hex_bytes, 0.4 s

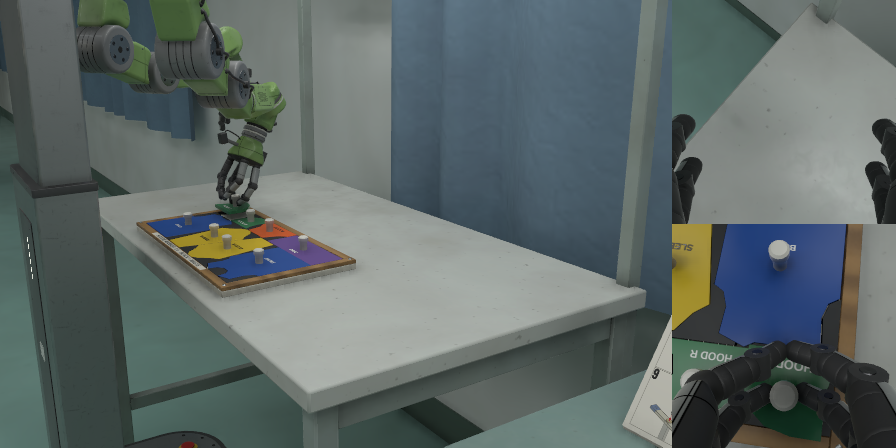R -262 425 1757, -36 88 -31, -64 1 77, 0, tips 18 -4 146, 18 9 146, -18 15 147, -18 -16 146. L -259 304 2138, 15 91 38, 94 0 -35, 126, tips 18 74 147, 18 -74 146, -18 -74 147, -18 75 146. Base. Camera 491, 0 27 96, 100 2 0

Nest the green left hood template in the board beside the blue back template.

7E98038338097F47E6FFF8008008008008008008008008008008008007FF8067FD800800800000800800800800800800800800800800800800800800800
